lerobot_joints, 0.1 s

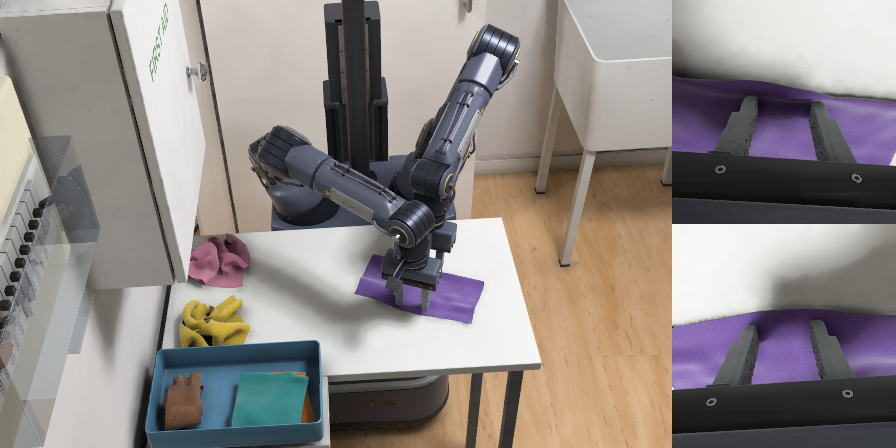R joints -22 59 27 56 -35 86 -108, 521 80 896, -6 3 -100, -39 -92 0, 44. L joints -17 20 4 106 -25 55 11, 439 114 899, 15 -6 -99, 39 92 0, 44. Torso joints 396. Base. Camera 1709 -53 2169, -75 -1 -66, 3 100 -5
{"right_j1.pos": -22.0, "right_j2.pos": 58.7, "right_j3.pos": 26.8, "right_j4.pos": 56.1, "right_j5.pos": -34.6, "right_j6.pos": 85.8, "right_j7.pos": -108.4, "right_grip.pos": 40, "left_j1.pos": -17.0, "left_j2.pos": 19.6, "left_j3.pos": 4.3, "left_j4.pos": 105.9, "left_j5.pos": -24.5, "left_j6.pos": 54.8, "left_j7.pos": 11.0, "left_grip.pos": 40, "t1.pos": 395.7, "forward.pos": 0.0, "left.pos": 0.0, "turn_left.pos": 0.0}

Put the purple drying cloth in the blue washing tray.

{"right_j1.pos": -21.9, "right_j2.pos": 58.7, "right_j3.pos": 26.8, "right_j4.pos": 56.4, "right_j5.pos": -34.6, "right_j6.pos": 85.5, "right_j7.pos": -108.4, "right_grip.pos": 40, "left_j1.pos": -17.0, "left_j2.pos": 19.9, "left_j3.pos": 4.2, "left_j4.pos": 106.1, "left_j5.pos": -24.6, "left_j6.pos": 54.3, "left_j7.pos": 11.1, "left_grip.pos": 40, "t1.pos": 395.6, "forward.pos": 0.1, "left.pos": 0.1, "turn_left.pos": 0.0}
